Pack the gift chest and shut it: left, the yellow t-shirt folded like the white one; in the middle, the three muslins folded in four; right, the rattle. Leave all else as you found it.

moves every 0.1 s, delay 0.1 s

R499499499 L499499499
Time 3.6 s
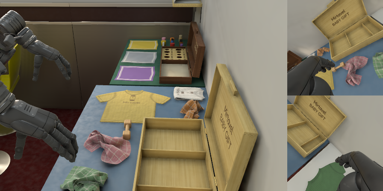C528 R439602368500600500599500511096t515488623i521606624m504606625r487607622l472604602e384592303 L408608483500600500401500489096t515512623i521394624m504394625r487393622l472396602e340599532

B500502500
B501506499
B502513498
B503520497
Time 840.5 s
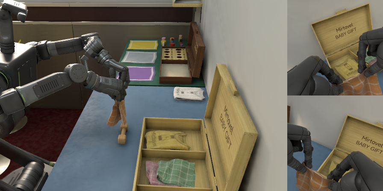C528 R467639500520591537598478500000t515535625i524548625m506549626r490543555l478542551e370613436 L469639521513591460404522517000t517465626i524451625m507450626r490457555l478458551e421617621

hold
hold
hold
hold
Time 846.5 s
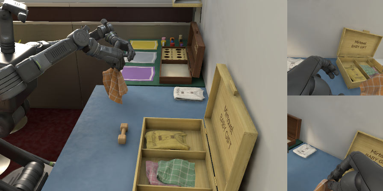C528 R465617528519591537598480500000t516536625i524547625m507548625r490543555l478542551e382598451 L467626575498555417401507507042t515482625i524425625m506425626r490460566l479461560e398635674

L497522504487499504500e487518510
L496524503487499504500e487518509
L497525502487499504500
L497522501489499503500
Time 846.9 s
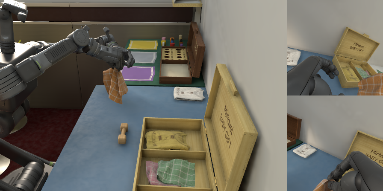C528 R465617528519591537598480500000t516536625i524547625m507548625r490543555l478542551e382597451 L467635576497539408400503504042t515482625i524425625m506425626r490460566l479461560e393643678

L497518501491500502500
L497512500494500501500
L498507500496500501500
L499502500
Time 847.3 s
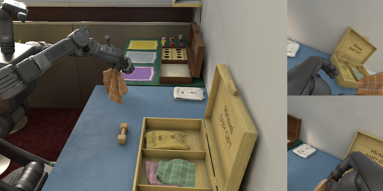C528 R465617528519591537598480500000t516536625i524547625m507548625r490543555l478542551e382597451 L466642577496528404400500504042t515482625i524425625m506425626r490460566l479461560e390647679

hold
L499499499
hold
hold
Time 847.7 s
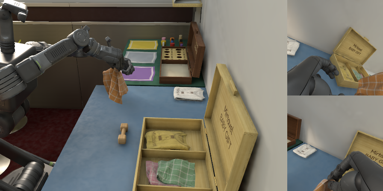C528 R465617528519591537598480500000t516536625i524547625m507548625r490543555l478542551e382597451 L466643577496526404400500504042t515482625i524425625m506425626r490460566l479461560e390647679

hold
hold
L499499498
hold
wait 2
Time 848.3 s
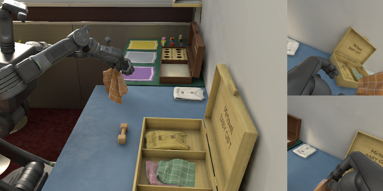C528 R465617528519591537598480500000t516536625i524547625m507548625r490543555l478542551e382597451 L466643576496526404400500504042t515482625i524425625m506425626r490460566l479461560e390647679

R499499501500501500500 L498499499500499499500t500494500i500504501m500506500
R500499502500503500500 L498499499500498499500
R500498503500505500500 L498501498499496500500t500495500i500505500m500505500
R500498504500507500500 L497502497499495500500t501496499m500503499
